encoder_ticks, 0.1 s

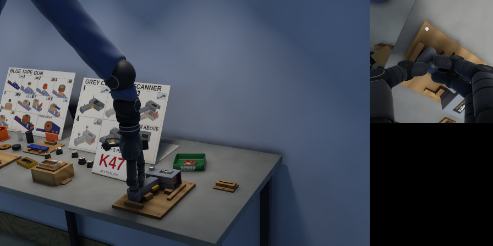R joints 132 9 132 124 30 13 156, 504 -611 882, 0 0 -100, 99 -16 0, 5, tips 0 -17 159, 15 12 160, -15 11 160. Torso joints 634. Camera -708 -585 1520, 93 -14 -34, -17 -98 -5
3550,2147,3546,3454,2387,2198,3818,5,0,-17,159,15,12,160,-15,11,160,634

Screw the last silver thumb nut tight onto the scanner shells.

3552,2149,3550,3452,2382,2202,3868,0,0,-12,157,15,7,157,-15,8,159,634
